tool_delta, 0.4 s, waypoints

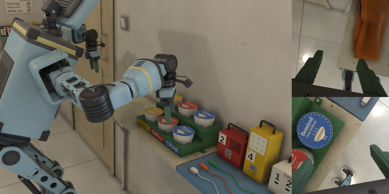R 114 518 1084, 16 99 -4, -21 -1 -98, 100. L -297 569 1813, 9 99 6, 54 0 -84, 60. Base. Camera 692, 1 38 92, 100 -3 0

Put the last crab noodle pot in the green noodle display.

done
